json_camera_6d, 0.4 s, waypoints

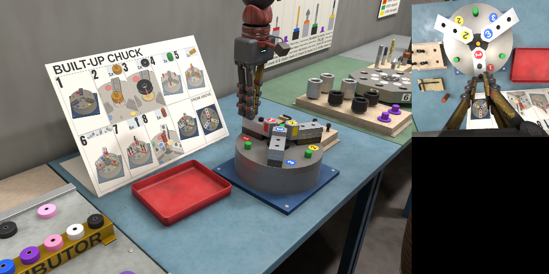R 112 -72 895, -1 88 47, -74 31 -60, 17. Camera 507, 1 -88 -47
{"arm": {"position": [0.112, -0.072, 0.895], "rotation": [0.675, 0.349, -0.650, -0.738, 0.311, -0.599], "gripper": 0.017}}

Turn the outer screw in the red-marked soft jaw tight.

{"arm": {"position": [0.111, -0.071, 0.893], "rotation": [0.894, 0.213, -0.394, -0.448, 0.415, -0.791], "gripper": 0.009}}
